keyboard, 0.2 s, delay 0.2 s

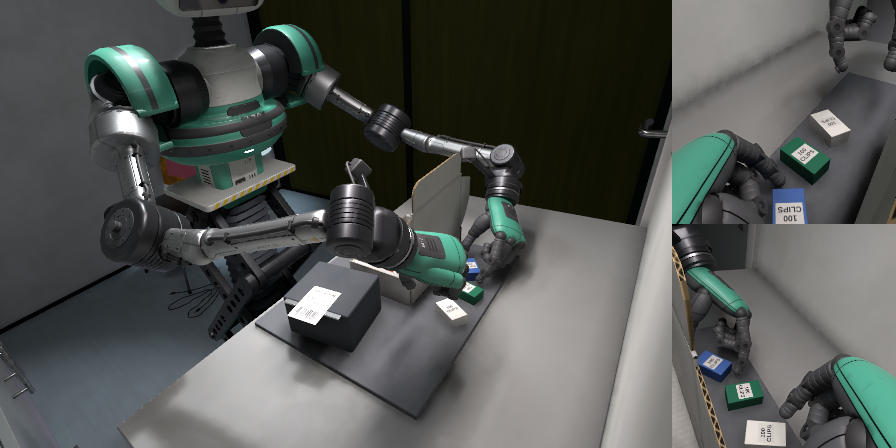R 102 358 461, 2 91 42, 100 -4 3, 28, tips 15 17 124, 15 76 126, 6 44 74, -10 40 66, -21 39 60. L 205 433 591, -58 80 -14, -20 3 98, 41, tips 15 -8 125, 15 -85 126, 6 -43 74, -10 -40 66, -22 -39 59. Base. Camera 1321, -5 47 88, 99 11 0

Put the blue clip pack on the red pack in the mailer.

R> d6 f5 w2 q1
